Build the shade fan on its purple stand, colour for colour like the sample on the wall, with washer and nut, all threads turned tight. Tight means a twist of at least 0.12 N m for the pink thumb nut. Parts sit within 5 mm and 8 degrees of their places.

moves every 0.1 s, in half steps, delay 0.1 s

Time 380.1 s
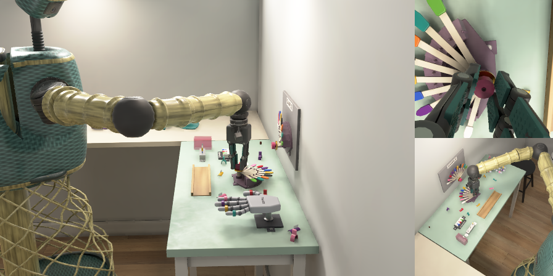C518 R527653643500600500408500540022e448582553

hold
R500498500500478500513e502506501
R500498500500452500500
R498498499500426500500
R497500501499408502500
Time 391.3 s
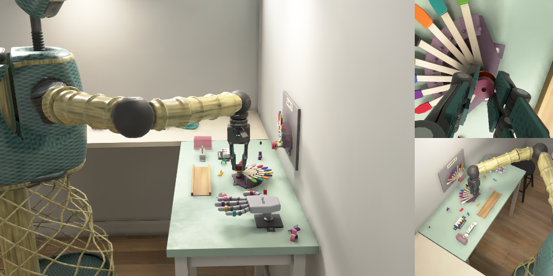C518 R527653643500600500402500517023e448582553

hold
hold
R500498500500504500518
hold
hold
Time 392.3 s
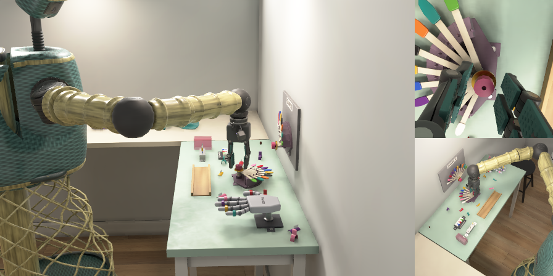C518 R527649643500600500403500524040e448582553

R495398497500496500500
R485382486500490500500
R471388470499478502500e473492479
R452422441499450502500
R433460418499426502500
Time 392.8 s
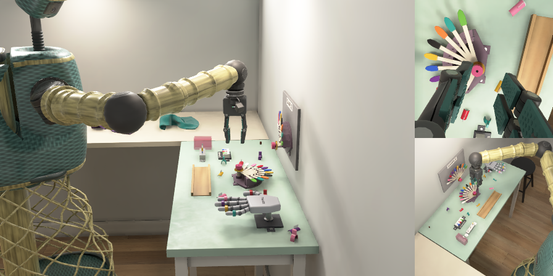C518 R521623636500600500400500504040e440579547

R424484407499418502500
R426496411499422502500
R446500436499442502500
R466502460499466502500
R485502483499486502500
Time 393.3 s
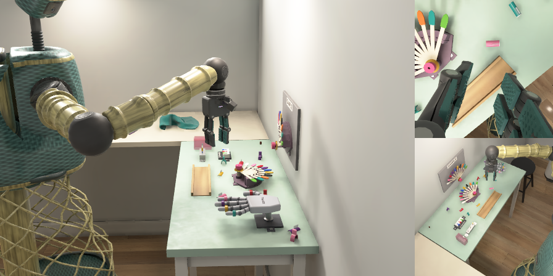C518 R505621616501600501414501448040e421589534

R493502496499496502500
hold
hold
hold
hold
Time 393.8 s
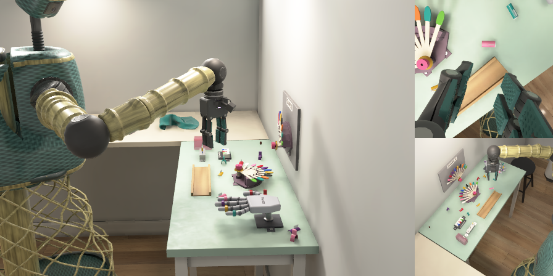C518 R505621615500600500415500447040e420590534

hold
R499498502
hold
hold
hold
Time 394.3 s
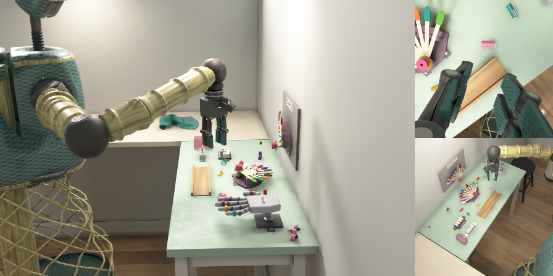C518 R505621615500600500415500447040e420590534

hold
hold
hold
hold
hold
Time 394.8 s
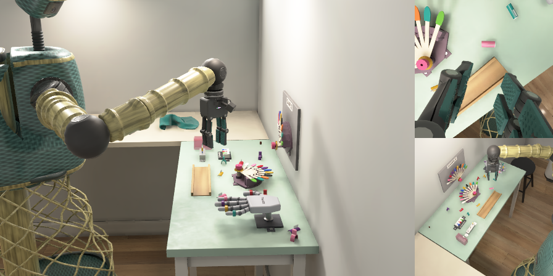C518 R505621615500600500415500447040e420590534

done
